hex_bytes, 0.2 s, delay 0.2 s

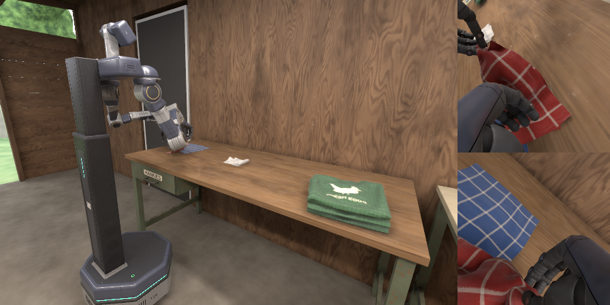R -308 311 1529, 0 100 0, 56 0 83, 1, tips 15 41 122, 21 56 125, 5 57 124, -12 52 122, -27 55 109. L -479 369 1629, 0 100 0, -79 0 62, 52, tips 15 -14 124, 21 -80 125, 4 -81 125, -12 -81 121, -28 -83 109. Base. Camera 1243, 1 26 97, 100 -2 0

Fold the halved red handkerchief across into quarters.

7D87D5786800800800FFF800800800800800800800800800800800800800800800800800800800800800773800800800800800800800800800800800800800800800800800800
